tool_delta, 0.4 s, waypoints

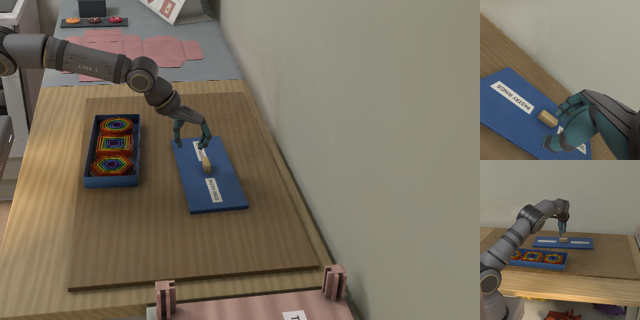R -93 707 1295, 0 100 5, 100 -1 8, 36, tips 12 11 105, 18 60 105, 3 60 105. Base. Camera 1661, 2 50 87, 100 -3 0

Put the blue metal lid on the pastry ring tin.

R499536517501494484488t501511499i499495499m500497499
